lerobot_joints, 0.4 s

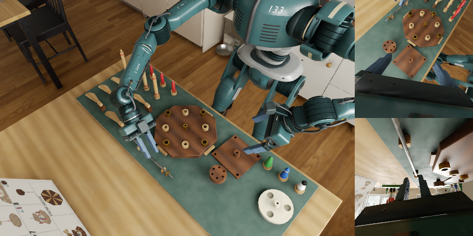R joints 79 9 -92 37 -50 56 -83, 646 12 66, 11 71 -69, -99 -1 -17, 24. L joints 108 80 -109 120 112 -54 -32, 415 237 165, 25 -56 -79, -91 -42 1, 110. Torso joints 399. Base. Camera 864 421 833, -39 -46 -79, -72 69 -5
{"right_j1.pos": 79.1, "right_j2.pos": 9.2, "right_j3.pos": -91.5, "right_j4.pos": 37.1, "right_j5.pos": -50.3, "right_j6.pos": 56.1, "right_j7.pos": -83.4, "right_grip.pos": 22, "left_j1.pos": 108.3, "left_j2.pos": 80.0, "left_j3.pos": -109.0, "left_j4.pos": 120.5, "left_j5.pos": 111.9, "left_j6.pos": -54.2, "left_j7.pos": -31.9, "left_grip.pos": 100, "t1.pos": 399.5, "forward.pos": 0.0, "left.pos": 0.0, "turn_left.pos": 0.0}

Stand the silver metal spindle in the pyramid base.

{"right_j1.pos": 78.3, "right_j2.pos": 7.9, "right_j3.pos": -91.3, "right_j4.pos": 34.8, "right_j5.pos": -50.3, "right_j6.pos": 56.2, "right_j7.pos": -84.8, "right_grip.pos": 22, "left_j1.pos": 108.2, "left_j2.pos": 80.0, "left_j3.pos": -109.0, "left_j4.pos": 120.4, "left_j5.pos": 112.0, "left_j6.pos": -54.2, "left_j7.pos": -32.0, "left_grip.pos": 100, "t1.pos": 399.5, "forward.pos": 0.0, "left.pos": 0.0, "turn_left.pos": 0.0}
